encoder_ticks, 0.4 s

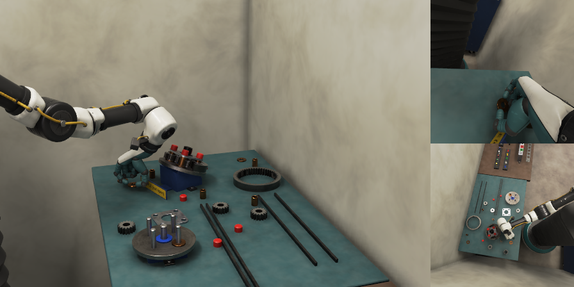R joints 44 0 44 34 -97 -104, 524 -143 859, 1 -3 -100, -27 96 -3, 15, tips 17 25 107, 17 67 108, 6 44 69, -10 40 62, -21 40 56. Torso joints 459. Base. Camera -375 -1302 1491, 69 64 -33, 68 -74 -1
2548,2048,2553,2436,941,867,15,17,25,107,17,67,108,6,44,69,-10,40,62,-21,40,56,459,0,0,2048

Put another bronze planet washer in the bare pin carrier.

2442,2136,2815,2530,821,974,0,17,27,106,18,62,106,6,44,65,-10,41,58,-21,40,53,459,0,0,2048
